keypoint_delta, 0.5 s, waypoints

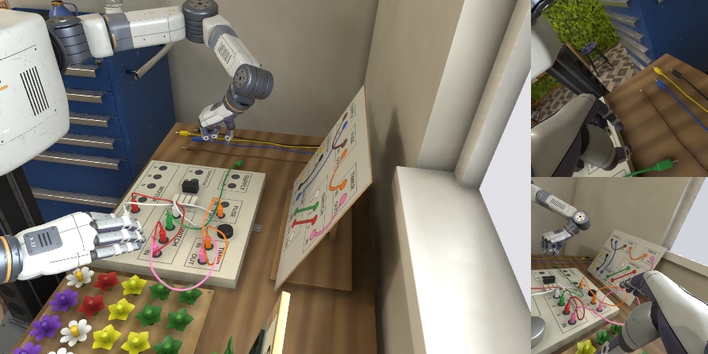R -251 473 449, 23 83 52, 83 -44 34, 96, tips 15 -12 123, 21 106 124, 4 106 125, -13 107 122, -28 104 102. L -113 560 921, 3 99 13, 97 0 -23, 13, tips 15 -27 125, 15 -67 126, 6 -43 74, -10 -40 66, -21 -39 59. Base. Camera 661, 1 60 80, 100 -2 0

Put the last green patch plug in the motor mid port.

R500500500t500500500i500500500r500500500 L500510500502499504502499505t500500500i499500499m500500500r500500500l499500500 B500500500
